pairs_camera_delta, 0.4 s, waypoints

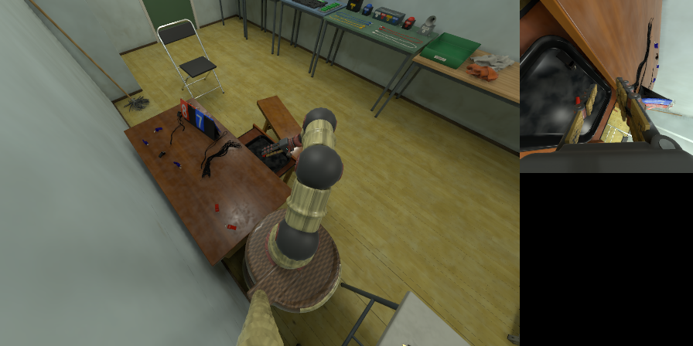R 47 -131 1157, -80 27 54, -60 -40 -69, 41. Base. Camera 1071, 0 -50 -86

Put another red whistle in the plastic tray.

position x=-81 y=+84 z=-86 rotation rx=-0.2 ry=+12.1 rz=-12.4
